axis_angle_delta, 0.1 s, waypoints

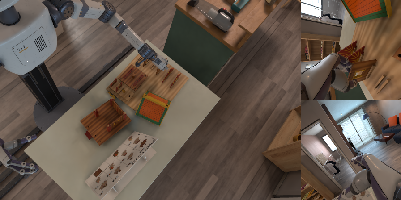R 508 -299 619, 60 74 -30, 80 -58 14, 96, tips 15 -12 123, 21 106 124, 4 106 125, -13 107 122, -28 104 102. L 493 605 95, -4 60 -80, -99 7 10, 26, tips 15 -26 124, 23 -67 126, 6 -68 125, -10 -40 66, -22 -39 60. Base. Camera 838 -230 1581, -15 36 -92, 76 64 13

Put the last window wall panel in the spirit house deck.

right position: 0.0 0.0 0.0
left position: 0.0 -0.1 0.0; rotation: -0.30 0.95 -0.03 0.5; gripper: 0.6; thumb: 0.1 -1.3 0.0; index: -0.2 0.9 -0.2; middle: -0.2 0.9 -0.2; ring: 0.0 0.1 0.0; little: 0.0 0.0 0.0
base: 0.0 0.0 0.0
